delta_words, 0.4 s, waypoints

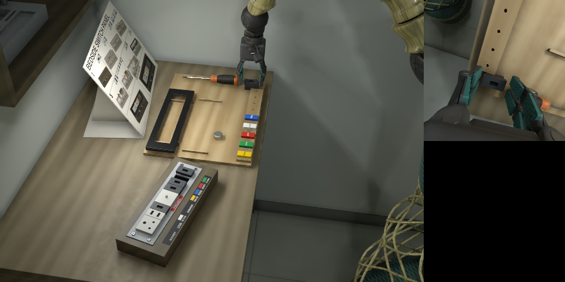R 137 1031 1524, 0 100 0, -99 0 13, 58. Base. Camera 1868, 0 65 76, 100 0 0

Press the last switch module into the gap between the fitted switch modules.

R down 1 away 1 tipaway 0 close 40 B500500500
